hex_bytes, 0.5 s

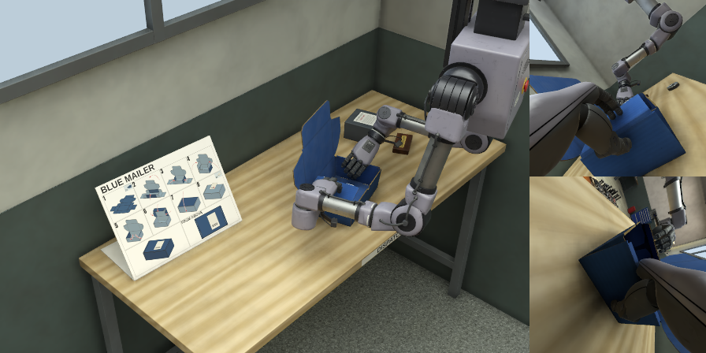R 302 1422 2025, -46 87 15, -38 -4 -92, 4, tips 15 44 122, 22 64 124, 5 63 124, -12 63 121, -32 65 109. L 210 1357 1791, 29 74 61, -33 67 -66, 43, tips 15 -18 125, 23 -76 125, 5 -77 125, -13 -76 121, -34 -77 110. Base. Camera 1451, -1 58 82, 100 1 0

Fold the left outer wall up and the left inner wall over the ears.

800800800800800800FF78008008008008008008008008008008008008008008007ED7D58E53F37E881A91280080080080080080080080D802800800800800800800800800800
